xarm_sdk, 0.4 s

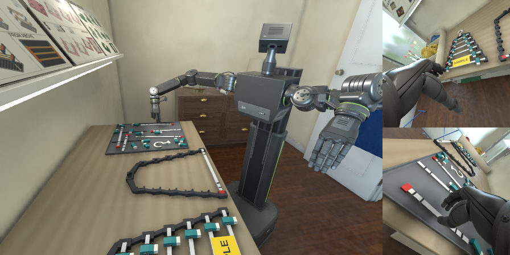R 407 -542 40, 0 0 -100, 45 89 -1, 21, tips 13 23 105, 20 56 105, 6 57 106, -8 33 55, -18 33 50. L 437 399 270, 0 0 -100, -100 0 0, 81, tips 13 10 103, 18 -89 104, 3 -90 105, -11 -90 102, -24 -88 86. Base. Camera 948 476 523, -58 -70 -42, -78 63 4
right.set_servo_cartesian([407.2, -541.5, 40.3, -179.7, 0.0, 153.2])
right.set_gripper_position(222)
right.move_thumb(12.8, 22.8, 104.6)
right.move_index(20.3, 56.2, 104.9)
right.move_middle(5.6, 56.5, 105.7)
right.move_ring(-8.3, 33.4, 55.2)
right.move_little(-18.1, 32.8, 50.2)
left.set_servo_cartesian([436.9, 399.1, 269.9, 179.9, 0.0, -90.0])
left.set_gripper_position(850)
left.move_thumb(12.6, 10.4, 103.3)
left.move_index(17.7, -89.1, 104.2)
left.move_middle(3.3, -89.6, 105.2)
left.move_ring(-10.5, -90.1, 102.1)
left.move_little(-23.7, -87.9, 85.7)
base.move(0.0, 0.0, 0.0)

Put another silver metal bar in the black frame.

right.set_servo_cartesian([408.1, -542.9, 21.4, -180.1, 0.2, 149.4])
right.move_thumb(12.9, 22.7, 104.6)
right.move_index(20.3, 56.3, 104.9)
right.move_middle(5.5, 56.3, 105.7)
right.move_ring(-8.4, 33.3, 55.2)
right.move_little(-17.9, 32.9, 50.3)
left.set_servo_cartesian([437.0, 399.1, 269.8, 179.9, -0.1, -90.0])
base.move(0.0, -0.2, 0.0)
